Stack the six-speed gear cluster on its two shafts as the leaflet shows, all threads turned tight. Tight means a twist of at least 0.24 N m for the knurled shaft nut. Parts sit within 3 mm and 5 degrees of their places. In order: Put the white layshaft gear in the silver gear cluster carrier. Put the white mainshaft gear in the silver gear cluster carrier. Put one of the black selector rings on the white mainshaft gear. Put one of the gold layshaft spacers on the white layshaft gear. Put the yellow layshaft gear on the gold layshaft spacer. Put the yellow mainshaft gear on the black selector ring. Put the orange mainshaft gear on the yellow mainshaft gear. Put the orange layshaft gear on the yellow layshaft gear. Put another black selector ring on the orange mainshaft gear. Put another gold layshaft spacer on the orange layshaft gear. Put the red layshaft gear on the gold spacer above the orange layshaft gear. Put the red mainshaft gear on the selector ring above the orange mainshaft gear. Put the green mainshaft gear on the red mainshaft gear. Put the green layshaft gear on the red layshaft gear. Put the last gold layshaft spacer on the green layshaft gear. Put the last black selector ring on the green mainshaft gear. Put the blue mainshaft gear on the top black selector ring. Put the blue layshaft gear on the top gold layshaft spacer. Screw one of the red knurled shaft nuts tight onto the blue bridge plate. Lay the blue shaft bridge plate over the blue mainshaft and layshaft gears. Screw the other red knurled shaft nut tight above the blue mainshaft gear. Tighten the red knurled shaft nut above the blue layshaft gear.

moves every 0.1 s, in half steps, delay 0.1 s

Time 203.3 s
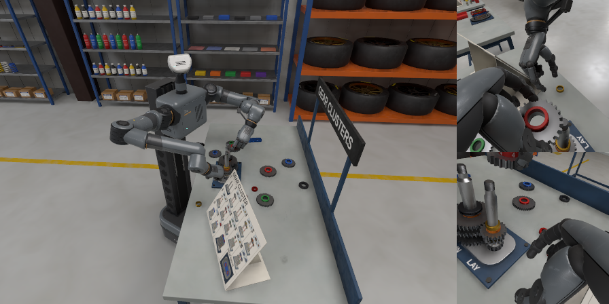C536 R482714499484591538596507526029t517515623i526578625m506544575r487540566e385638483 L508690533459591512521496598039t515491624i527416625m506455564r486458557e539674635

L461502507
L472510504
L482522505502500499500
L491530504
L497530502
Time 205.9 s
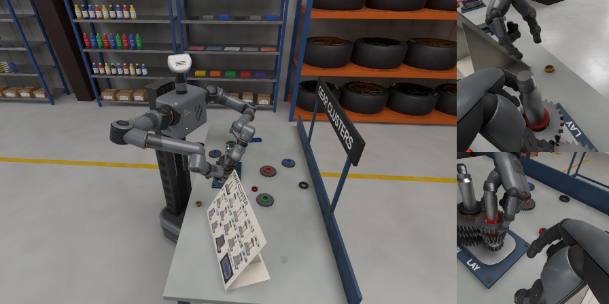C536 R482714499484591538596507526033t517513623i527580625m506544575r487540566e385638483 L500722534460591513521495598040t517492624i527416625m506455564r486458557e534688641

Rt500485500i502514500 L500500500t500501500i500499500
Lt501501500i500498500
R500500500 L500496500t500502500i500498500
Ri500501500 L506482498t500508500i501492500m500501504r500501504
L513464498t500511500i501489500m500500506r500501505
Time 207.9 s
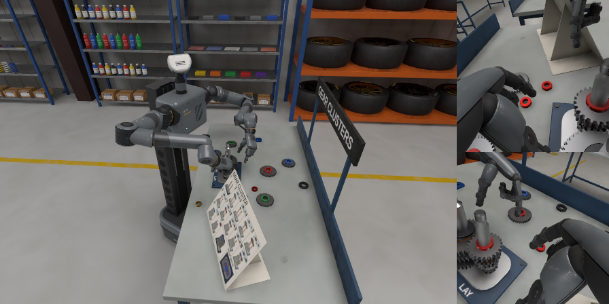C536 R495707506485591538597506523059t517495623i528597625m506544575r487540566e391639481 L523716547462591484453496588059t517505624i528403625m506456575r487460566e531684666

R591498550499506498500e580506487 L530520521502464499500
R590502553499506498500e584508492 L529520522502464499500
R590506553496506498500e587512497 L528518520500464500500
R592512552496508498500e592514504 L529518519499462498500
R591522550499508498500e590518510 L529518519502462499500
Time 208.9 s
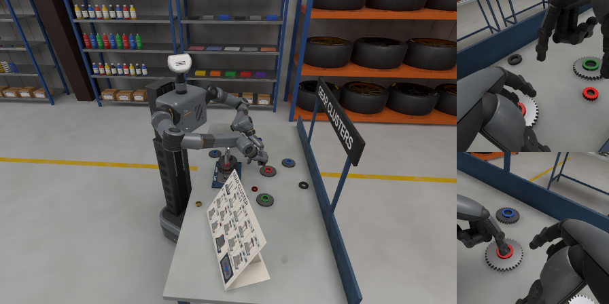C536 R544717533491592537599505512059t517495623i528597625m506544575r487540566e440647483 L540726557482592465407495536059t517505624i528403625m506456575r487460566e523694674

R568568537499506498500 L528520517502464499500e494514492
R563570533498506497500 L528518517502464499500
R554566527498506497500 L528518517502464499500
R540554521 L527518518502464499500
R529540514 L527518518501464502500
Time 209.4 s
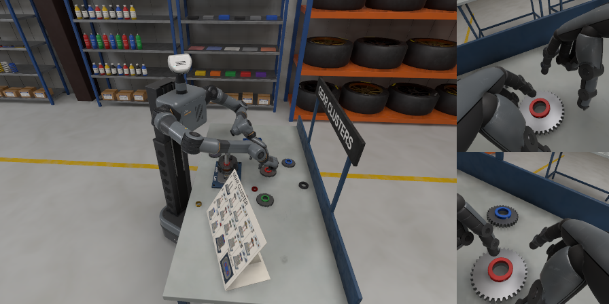C536 R561735543493593537600505507059t517495623i528597625m506544575r487540566e458659494 L549732562495592462400496502059t517505624i528403625m506456575r487460566e521699671

R516520506 L527520518501462502500
R504508499 L529520519502464499500
L531520518502474499500
R499500498 L531520518502482499500e502500499
Re504488502 L521512513
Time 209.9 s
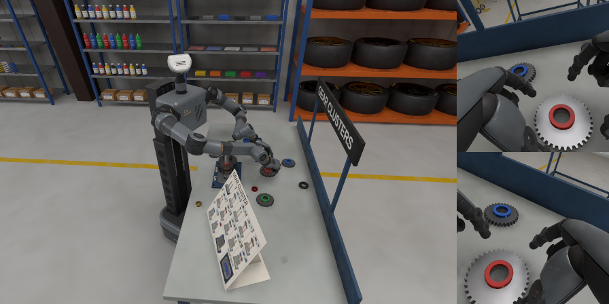C536 R564739544494593537600504506059t517495623i528597625m506544575r487540566e462663498 L557737567506593463404495472059t517505624i528403625m506456575r487460566e519704667

L508502504500498500500
hold
hold
hold
hold
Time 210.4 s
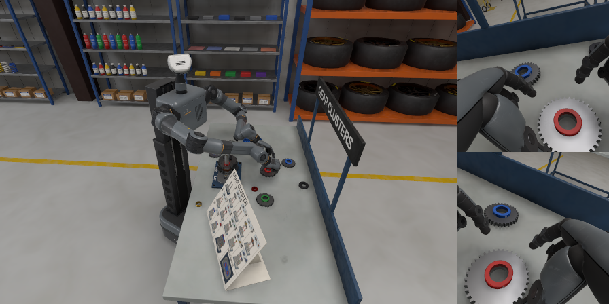C536 R564738544494593537600504506059t517495623i528597625m506544575r487540566e462662499 L559738568507593463405495469059t517505624i528403625m506456575r487460566e519703668

R504518502 L502514499
R507536503 L505528497
R507546503 L507536496
R504546499 L505540497
R500538500 L502538499
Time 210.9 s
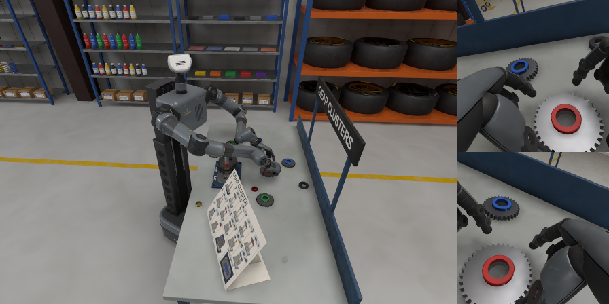C536 R566746545494593537600504507059t517495623i528597625m506544575r487540566e464666501 L561744567507593464405495469059t517505624i528403625m506456575r487460566e518704667

R498526501 L500532500
R498514501 L500526500
L501518502
L500510500
hold
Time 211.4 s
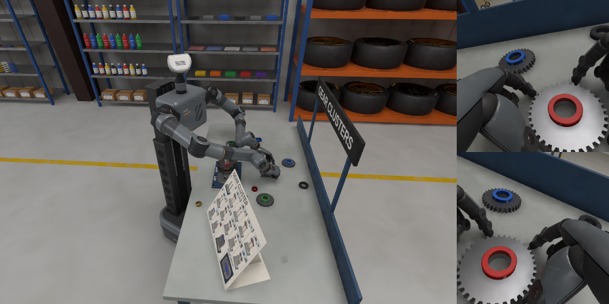C536 R566751545495593537600503506059t517495623i528597625m506544575r487540566e464670503 L561751567508593463405496469059t517505624i528403625m506456575r487460566e516707667

hold
hold
R499502503t500506500i500494500 L501504497t500495500i500506500
R499502506i499489500 L503504493t500489500i499511500
R499502510t500506500 L503504491t500496501i500505501
R498504511t500506500i500495500 L502506489t500489501i499513501m500500498r500500498
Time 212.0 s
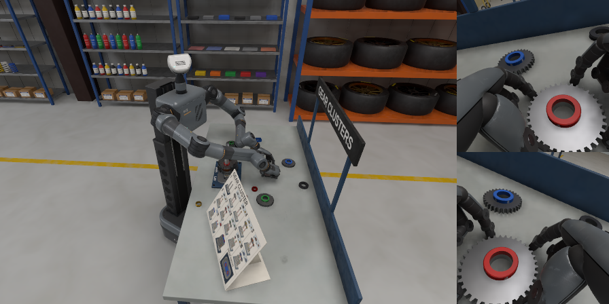C536 R565751545495593537600503506051t517500623i528592625m506544575r487540566e464670502 L561751567508593463405496469051t517499624i528408625m506456575r487460566e516707666

R498504511i500497501 L501506487t501482500i499518500m500500497r500500497
R497506514t501511501i499490501m500500498r500500498 L501506487t502480500i499519500m500500497
R499506517t503518501i499482500m500500497r500500497 L502508484m500500497r500500497
R498506518t504520500i498480499m500500497 L502508484m500500497r500500497
Rm500500497r500500497 L502508484t504482500m500500497
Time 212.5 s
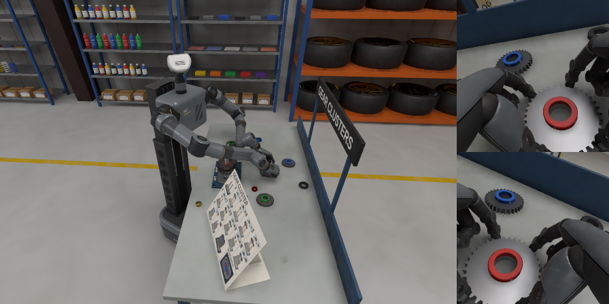C536 R565751546495593536600504505048t514502623i527590625m506544572r487540564e465670503 L561751565508593464405496468048t513498624i528410625m506456571r487460563e517707664

Rt506520500m500500497r500500497 Lm500500497r500500497
Rm500500497
Rm500500497r500500497 Lm500500497r500499497
hold
Rt507520500m500500497r500501497 Lm500500497r500499498
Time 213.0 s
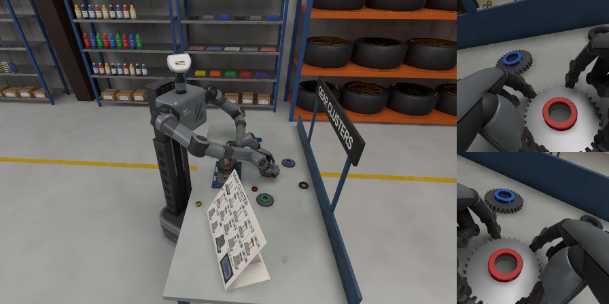C536 R565751546495593536600504505048t514502623i527590625m506544568r487540560e465670503 L561751565508593464405496468049t512498624i527410625m506456566r487459558e517708663

hold
hold
R499504520t508520500m500501498r500501499 L501506487m500499499r500499499
R499492520 L501494487e508494494
R499476520 L501476487e512490497
R499452524502500499500 L503452493499506498500e514484503
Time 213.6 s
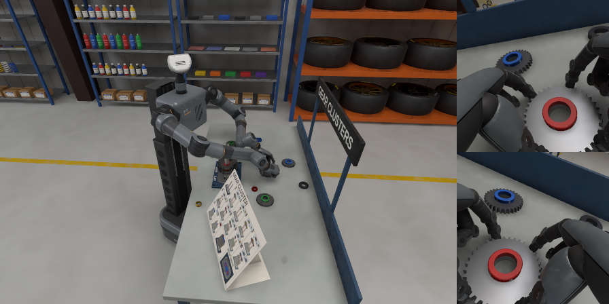C536 R565750546494593536600504505048t514502623i527590625m506545564r487542557e464669502 L562751565507593465405495468048t512497623i528410625m506455563r486458556e517707663

R495436532502506499500 L501434502496512498500e514476514
R488434539502516499500 L501430509496524498500
R484440542502526499500e490474485 L505436511497534499500
R488446544502532499500e491484489 L509442511497538499500
R489448545504534499500t509520500i498481499r500501499e497494495 L511444512497540499500
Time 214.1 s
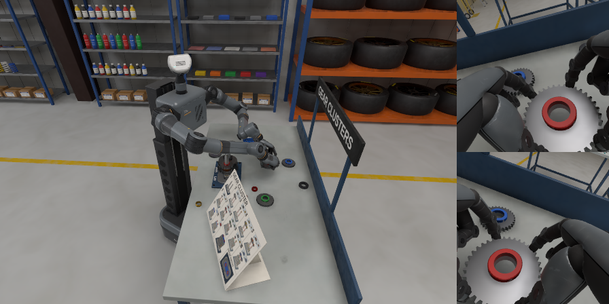C536 R563736550501594535599504487048t514502623i527590625m506545564r487542557e462661498 L563736569501593464401496485048t511497623i528409625m506455563r486458556e520700670

R488446547504534499500 L508444512496542501500
R488444547503532498500 L505444511496542501500
R491442547502532496500t503520500 L502444511497540499500
R491446547501534497500 L501446509497540499500e502438535
R491446547502534499500 L500446507496542501500
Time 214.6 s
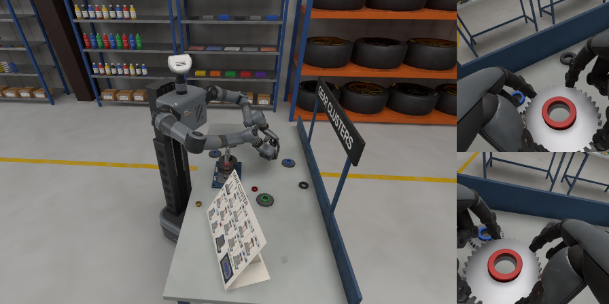C536 R561723558513593533589504454048t513502623i527589625m506545564r486543556e461660497 L567724575489593466402495519048t511496624i528409625m506455563r486458556e521686683

R493444548503532498500 L500446507496542501500
R493444548502532496500 L498446508496542501500
R493444548501532497500 L497446507496542501500
R495446547501534497500e536478543 L494446506496542501500
R498444547501534497500e535474549 L494446506498542501500t507485500
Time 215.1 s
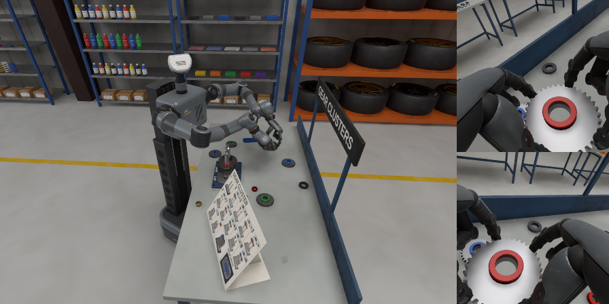C536 R558711566524593527567504426048t510502623i527589625m506545564r486543556e467657504 L570711581478593471414496551047t512496624i528409625m506455563r486458556e521670690

R498444547501532497500e534478552 L493448504498542501500t505484500e507484496
R499444546501532497500e532480556 L492448503497544502500e507480496
R499444546501532497500e532478563 L491450504497544502500
R501444545501534497500 L489448505498544501500
R501444545501532497500e527470569 L486448504498544501500
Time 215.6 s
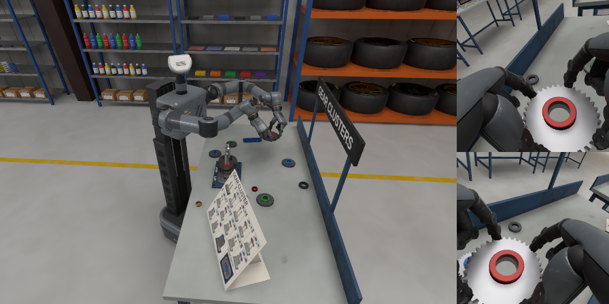C536 R556698575531594517538504408048t510502623i527589625m506545564r486543556e476651517 L572698585470593480436496577047t511495624i528408625m506455563r486458556e522663690

R503444544499530496500e519454564 L484448506498542504500
R506448537501522494500e512444557 L483454507498532504500
R507456529502512496500e503450541 L480462506498522501500
R507470517501502497500e501468526 L478476500
L479490494
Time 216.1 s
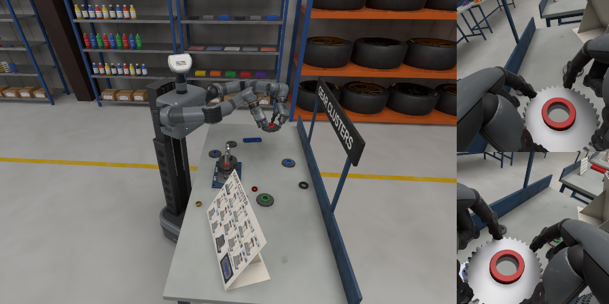C536 R556687584535593509516503401048t510502623i527590625m506545564r486543556e480640532 L573687589466593486455497589048t510495623i528408625m506455563r486458556e525662687

hold
hold
B499500499
B495500491
B486500476
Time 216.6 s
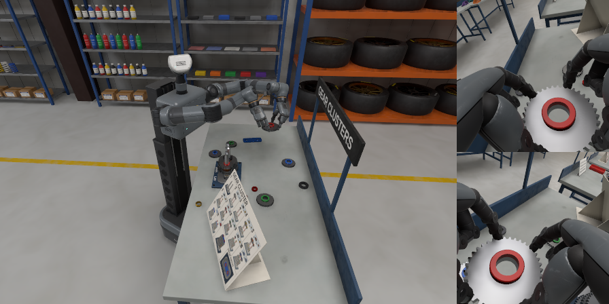C536 R555687583534594509516503401048t510502623i527590625m506545564r486543556e480639533 L573687589466593487456497590048t510495623i528408625m506455563r486458556e525662687

B475501458
R500488500 L472494490 B467502444
B462502437
L471494493 B460502435
L479498497 B460502435
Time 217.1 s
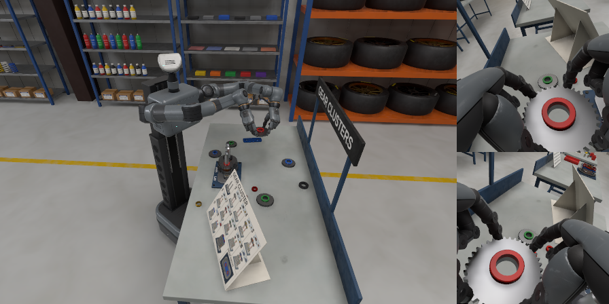C536 R535687568535593502498503400048t510502623i527590625m506545564r486543556e455639532 L553686571464593493473497596048t510495623i528408625m506455563r486458556e525662677

B463502439
B468502449
B477501464
L482500498 B487501481
R517494501 L486502500 B493500496
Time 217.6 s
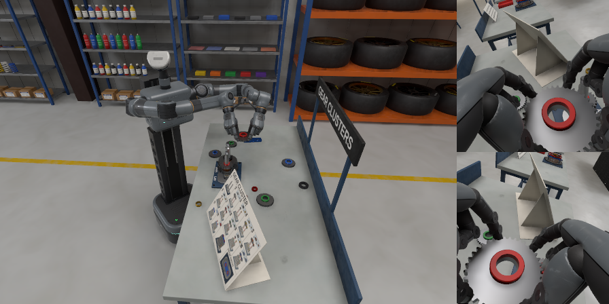C536 R511686557536593495478503402048t510502623i527590625m506545564r486543556e424639538 L530686556464593500492497600048t510495623i528408625m506455563r486458556e523662664

R520496501 L489504502 B487500502
B472500503
B458500502
B450500501
B447500501
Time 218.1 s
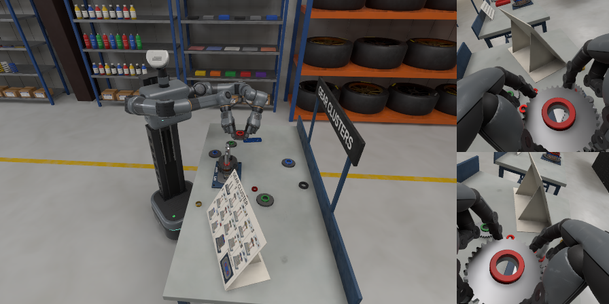C536 R506688567534594496478504402048t510502623i527590625m506545564r486543556e417639548 L524688566463593501492496600048t510495623i528408625m506455563r486458556e516662674

B452500501
B463500501
B478500501
hold
hold
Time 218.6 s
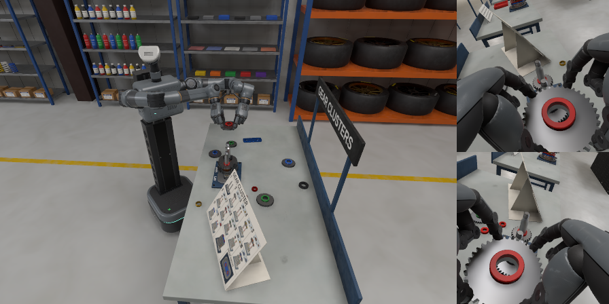C536 R492686587535593495479503402048t510502623i527590625m506545564r486543556e404639566 L511686586464593499491497600048t510496623i528408625m506455563r486458556e503662693

hold
hold
hold
hold
hold
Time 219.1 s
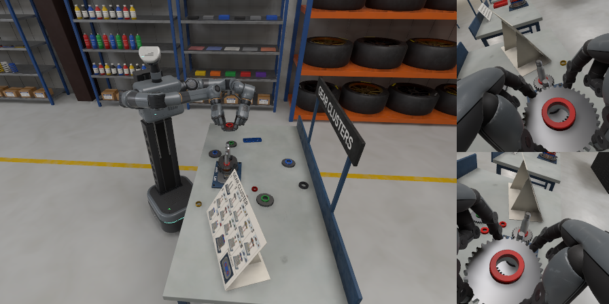C536 R493686586535593495479503402048t510502623i527590625m506545564r486543556e404639566 L511686585464593500491497600048t510496623i528408625m506455563r486458556e503662693

hold
hold
hold
R507490486 L476496485
R507492467 L475498466
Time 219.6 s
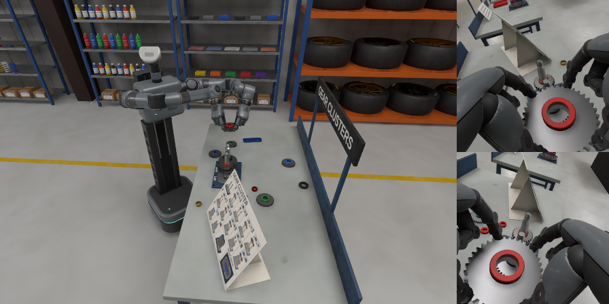C536 R493687585535593495479503402048t510502623i527590625m506545564r486543556e404639566 L511686584463593500491497600048t510496623i528408625m506455563r486458556e503662693

R506494448502496496500 L476500449502508503500
R507492438 L475500437504508502500
R505492435502498496500 L473498434
R505490435 L471496435501506502500
R505490439501496497500 L472498440501506502500
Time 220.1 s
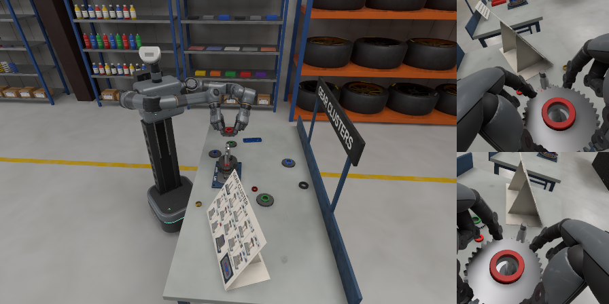C536 R492687570535594497478505402048t510502623i527590625m506545564r486543556e399639559 L510687569463593502492495600048t510495623i528408625m506455563r486458556e505666678

R504492442e477494479 L473498441
R506496451 L474502450501508502500
R506502462499496496500 L475510462
R507514478 L476522478
R509524492 L477530491
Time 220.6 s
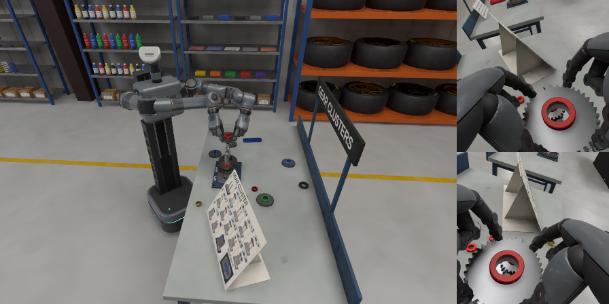C536 R491689557535594498479506402048t509502623i527590625m506545564r486543556e393640554 L509689556463593503492494599048t510495623i528408625m506455563r486458556e505668663

R511530498 L477534498
R510530501 L478534500
R510526501 L478532500
R510524501 L476532499
R508520502 L476528499
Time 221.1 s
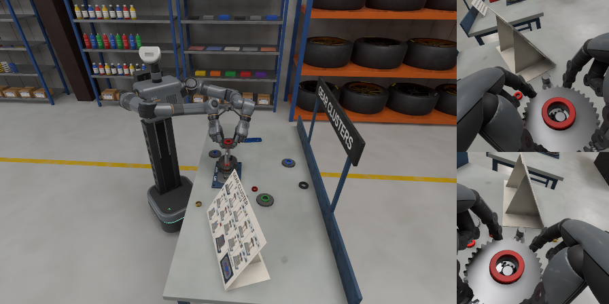C536 R491699556535594498479506402048t509502623i527589625m506545564r486543556e393645553 L509698555463593503492494599048t510495623i528408625m506455563r486458556e504672663

R508516502 L477522501
R511514502e505504504 L477522501
R511516502e505504504 L478522500
R510520501e504510502 L478526500
R512534499e504518502 L480538499
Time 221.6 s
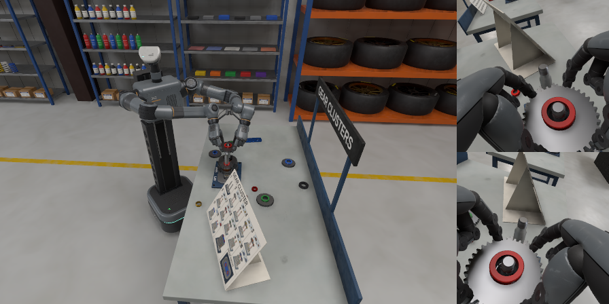C536 R490705557536593498479506402049t509502623i527589625m506545564r486543556e394648553 L509705556463593502492494599048t510495623i528408625m506455563r486458556e503675664

R513538498e504520502 L480546499
R512542499e505518504 L478550500
R512542499 L478550500e496516501
R512536499 L477544498
R510524501 L477532498
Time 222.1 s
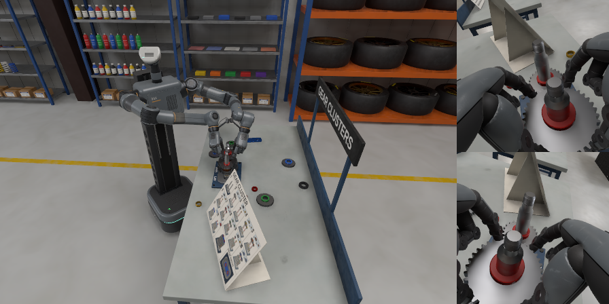C536 R491718556535594498479506402049t509502623i527589625m506545564r486543556e395653553 L509718556463593503492494599048t511496623i528408625m506455563r486458556e502679665

R512516499 L478524500
R512504499 L480512499
hold
hold
hold
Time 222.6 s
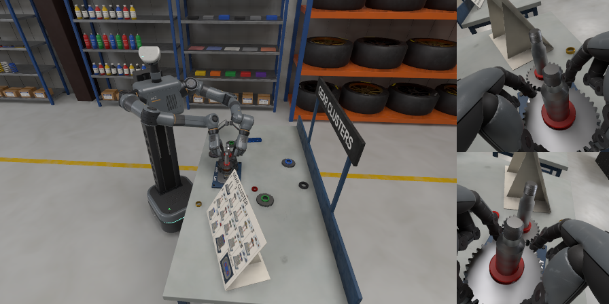C536 R490721557536593498479506402049t510502623i527589625m506545564r486543556e395656553 L509721556463593502492494600048t510496623i528408625m506455563r486458556e502681665

R507500500t504510501i499491500 L484506498t503492501i499510501
R503500501t500501500i500499500 L489506498t499500500i500500501
R497500499t499499500i500501500 L494506499t500501500i500499500
R493500500t499498500i500501500 L502506499t500501500i500499500
R490500499t500498500i500502500 L506502498500502500500t501502500i500499500
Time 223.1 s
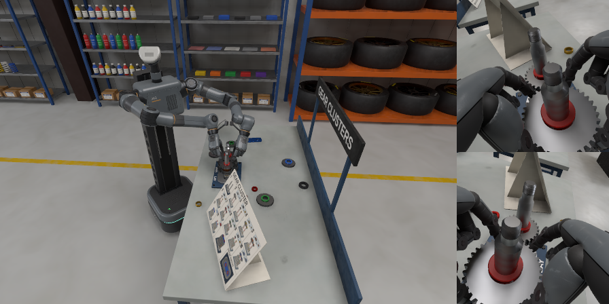C536 R490721557537593498480506402051t509501623i528591625m506545564r486543556e394656553 L509722555462593504494494600051t510498623i528405625m506455563r486458556e502681664

R488498501t501497500i500504500m500500501r500499501 L509496499i500498500
R485486503t504496500i500505500m500499505r500499505 L514484500t501503500i500499500m500500501r500500501
R482474502t505497501m500498507r500497506 L519474499t503504501m500501505r500501505
R475462502t505498501m500499507r500498507 L527462497t505504501m500500506
R467454501t504500501m500500506r500499505 L531456496m500500506r500501505
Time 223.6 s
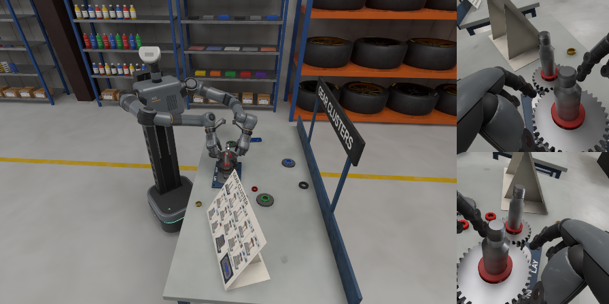C536 R486718557537593498481506402057t513496623i528596625m506543570r487541561e391654550 L513719555463593504495494600056t512502624i528404625m506456566r487458559e502680662

R466452496r500500504 L527452494500498500500t503501500m500500506r500501505
R473448489501496502500e469464482 L518448491500496500500m500501505r500501505
R480436477501492502500 L505436482500494500500t501500500m500501504
R486426468500490500500r500500501 L493426476500490500500r500500502
R491428465500490500500m500500501 L485426474500490500500m500500501
